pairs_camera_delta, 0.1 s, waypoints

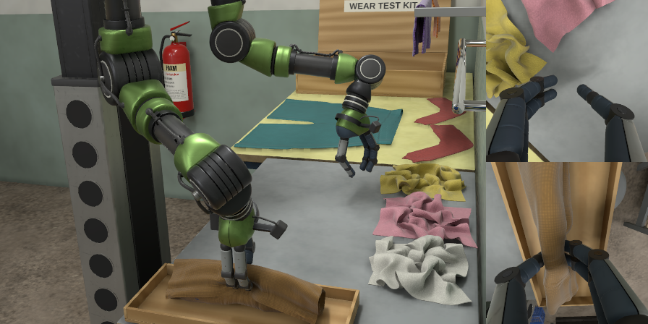R -4 209 1027, 5 94 33, -29 33 -90, 4, tips 0 -27 144, 12 -5 144, -12 -5 144. L 287 15 1483, 18 94 29, -85 30 -44, 29, tips 0 24 146, 12 -22 146, -12 -22 147. Base. Camera 1405, -5 -94 -34

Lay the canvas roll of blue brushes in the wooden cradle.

R: position x=+0 y=+1 z=+1 rotation rx=+0.1 ry=+0.4 rz=+0.2 grip=-4 thumb thumb_x=+0 thumb_y=+1 thumb_z=-1 index index_x=+0 index_y=-2 index_z=-1 middle middle_x=+0 middle_y=-2 middle_z=+0 | L: position x=+1 y=-1 z=+1 grip=+1 index index_x=+0 index_y=-1 index_z=+0 middle middle_x=+0 middle_y=+0 middle_z=+0 | base forward=+0 left=+0 turn_left=+0.0
